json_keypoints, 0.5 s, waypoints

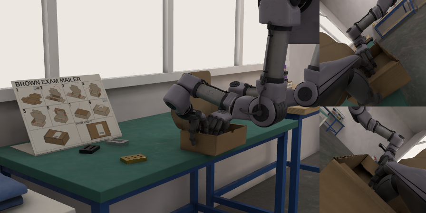R 403 -11 825, 10 48 -87, -11 88 47, 14, tips 15 33 124, 22 62 125, 5 62 126, -12 62 122, -32 64 109. L 401 103 851, 8 -21 -97, -7 97 -21, 53, tips 15 -13 125, 24 -81 125, 5 -81 125, -14 -80 121, -35 -80 109. Base. Camera -491 1353 1221, 65 -75 -16, -76 -65 0
{"right": {"points": [390.6, -68.2, 929.5, 404.5, -26.3, 816.6, 400.8, 3.9, 832.6], "thumb": [15.0, 32.6, 124.4], "index": [21.8, 61.9, 125.5], "middle": [5.0, 61.9, 125.6], "ring": [-12.1, 62.5, 121.5], "little": [-31.6, 63.8, 109.2]}, "left": {"points": [390.9, 128.1, 967.6, 398.5, 138.4, 842.9, 403.3, 67.5, 858.5], "thumb": [14.8, -13.3, 124.5], "index": [23.6, -80.7, 125.0], "middle": [5.0, -81.4, 125.4], "ring": [-13.7, -80.0, 121.5], "little": [-35.0, -80.2, 109.4]}, "base": [0.0, 0.0, 0.000]}

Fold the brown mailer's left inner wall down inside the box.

{"right": {"points": [388.7, -67.8, 924.4, 402.8, -31.4, 808.5, 397.8, 10.1, 830.5], "thumb": [15.6, 19.5, 125.9], "index": [22.0, 61.8, 125.5], "middle": [5.0, 61.9, 125.7], "ring": [-12.4, 62.2, 121.5], "little": [-31.0, 63.9, 109.3]}, "left": {"points": [390.3, 120.0, 954.3, 398.8, 136.9, 832.0, 401.7, 76.6, 838.9], "thumb": [15.4, -21.9, 123.6], "index": [23.5, -75.6, 125.0], "middle": [5.0, -77.9, 124.8], "ring": [-13.7, -75.0, 121.5], "little": [-33.4, -74.6, 109.4]}, "base": [0.0, 0.1, 0.000]}
